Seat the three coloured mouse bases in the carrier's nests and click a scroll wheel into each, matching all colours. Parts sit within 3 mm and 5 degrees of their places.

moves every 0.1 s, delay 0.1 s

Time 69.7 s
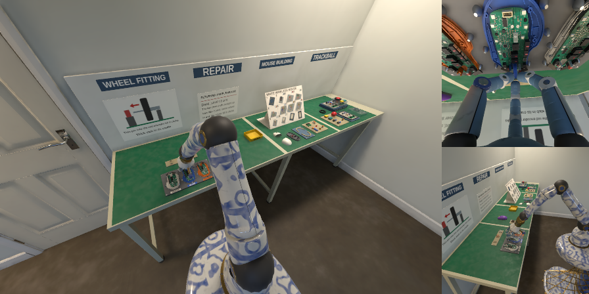C541 R447667399476587544404471504006t500489646i510506646m491505645e497555325

R498500499500502500500i497496498
R501500500500492500500
R501501500500498500500
R499501500500509500500t500502499i498497499
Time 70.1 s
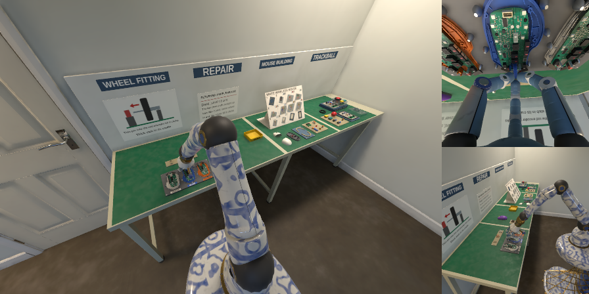C541 R447667399476587544404471504004t500490646i510506646m493504645e497555325

R498500499500502500500m499500500
R500500500500492500500
R500501500500498501500t500502499
R499500500500508500500
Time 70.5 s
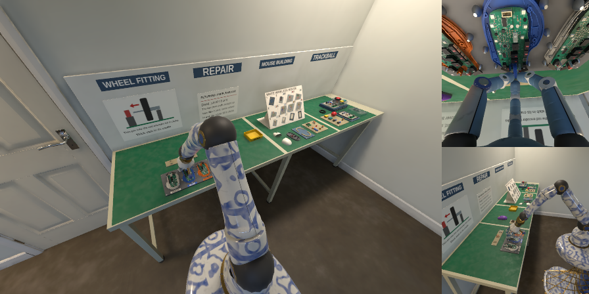C541 R447667399476586544404471504005t500489646i510506646m492504645e497555325

R498500499500502500500
R500500500500491500500m501500500
R501500500500494500500t500503499
R499499500500503500500
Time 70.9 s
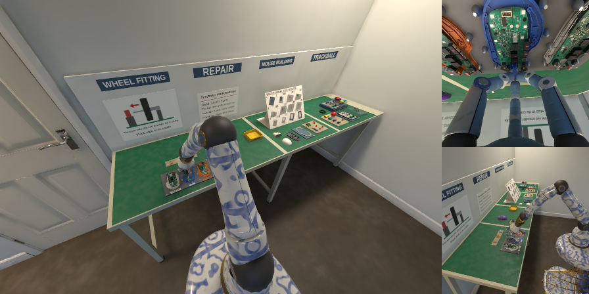C541 R447667399475586544404471502005t500489646i510506646m492504645e497555325

R498499500500505500500
R500500500
hold
Rt500502499i499498499m499500501
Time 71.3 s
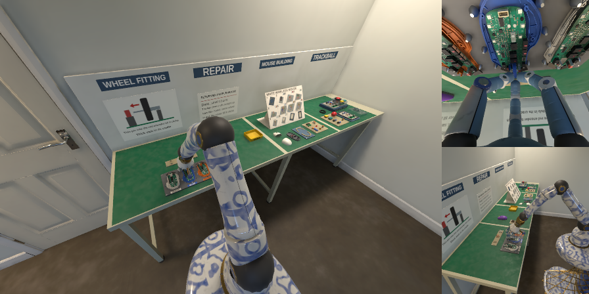C541 R447667399477586545404471507004t500489646i510506646m493504645e496555324

hold
Rt500501500i500499500m499500500
R499499501t500499500i501500500m500500499
Rt500498500i501501500m499501499
R499498502t500498500i502501500
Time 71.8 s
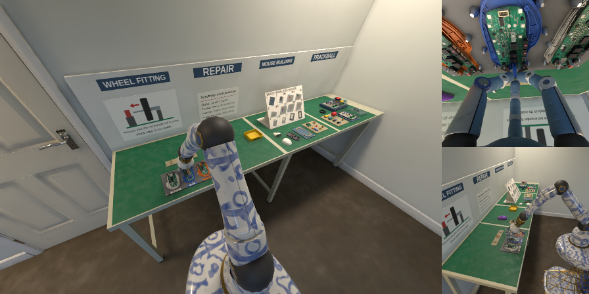C541 R447666399477586545404471507005t500489647i510506646m492504645e496555324

R499497502t500498500i502501500m497502500
R499496501t500494500i505503500m494503501
R500495501t500494500i505503500m493504502
R501495501m494504502
